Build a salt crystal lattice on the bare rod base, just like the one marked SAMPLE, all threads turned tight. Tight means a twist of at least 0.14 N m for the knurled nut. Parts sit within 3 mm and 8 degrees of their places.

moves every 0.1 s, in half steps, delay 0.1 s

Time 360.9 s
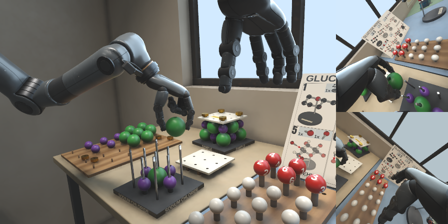C512 R531510344500600500579501561096t517487622i529606623m506607625r482607621e467414266 L501539398500600500401500489028t517485623i526425625m506455563r486457556e396518425

hold
L500502500
hold
hold
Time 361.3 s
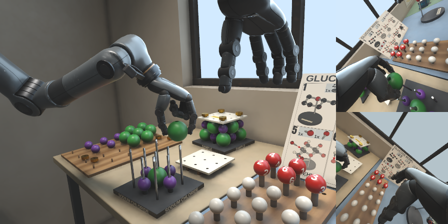C512 R531510344500600500579501561096t517487622i529606623m506607625r482607621e467414266 L502541395500600500401500489028t517485623i526425625m506455563r486457556e397518423

L500500500
L502504500
L502506498
L504506498500500498500e501494512
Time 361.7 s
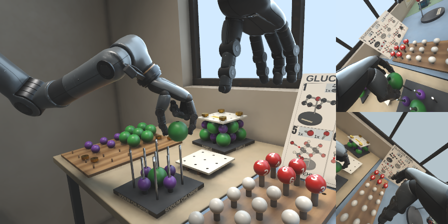C512 R531510344500600500579501561096t517487622i529606623m506607625r482607621e467414266 L502541395500600500401500489028t517485623i526425625m506455563r486457556e397518423

L504508498e501492514
L500510500
L500510500
L500510500
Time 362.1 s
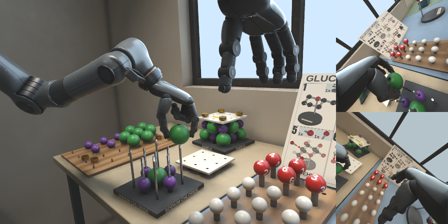C512 R531510344500600500579501561096t517487622i529606623m506607625r482607621e467414266 L503543394501600500401501489028t517485623i526425625m506455563r486457556e397517425

L500510500
L498512500
L500510500
hold
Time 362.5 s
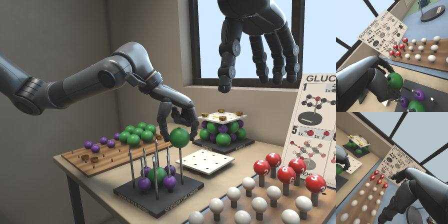C512 R531510344500600500579500561096t517487622i529606623m506607625r482607621e467414266 L503546394500600500401501489028t517485623i526425625m506455563r486457556e396518424

hold
hold
L500520500
L500544500
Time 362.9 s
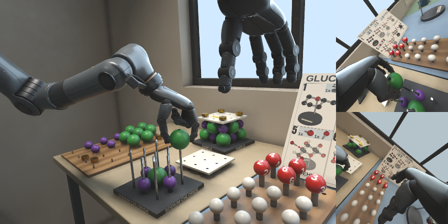C512 R531510344500600500579501561096t517487622i529606623m506607625r482607621e467414266 L503546394500600500401501489028t517485623i526425625m506455563r486457556e396518424

L498566500
L500574500t503487499i499512498
L500566500t501496500i500504500
L498550500t500501500i500499500
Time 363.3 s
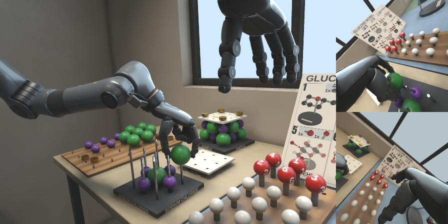C512 R531510344500600500579501561096t517487622i529606623m506607625r482607621e467414266 L503559394500600500401500489028t517485623i526426625m506455563r486457556e394520422

L498528500t500501500i500499500
Lt500502500i500498500
Lt500502500i500498500
Lt500505500i501494500m500500502r500501502
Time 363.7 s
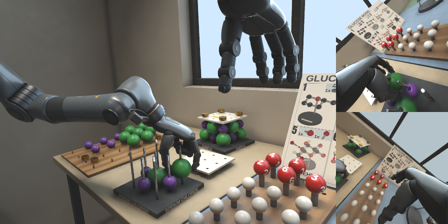C512 R531510344500600500579500561096t517487622i529606623m506607625r482607621e467414266 L503566394500600500401500489031t517487624i526423625m506455563r486457556e393522421

Lt500503500m500501506r500501505
Lt500501500m500502507r500502506
L500496500i500499500m500501507r500502506
L500480500t500499500m500500505r500501505
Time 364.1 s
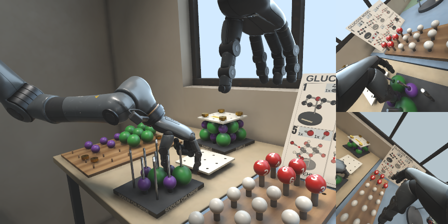C512 R531510344500600500579501561096t517487622i529606623m506607625r482607621e467414266 L503566394501600500401501489037t517491624i527418625m506457569r487459561e393522421

L500460502m500499504r500500504
L497434508
L490416519e505482530
L477418540
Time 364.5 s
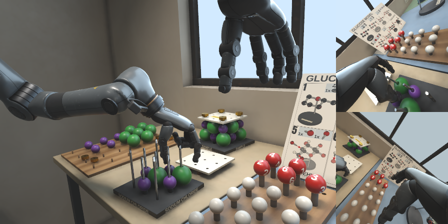C512 R531510344500600500579501561096t517487622i529606623m506607625r482607621e467414266 L502558395501600500401501489036t517490624i527418625m506456574r487460566e393521422

L466434565
L455466584
L450494593500498502500
L450512595
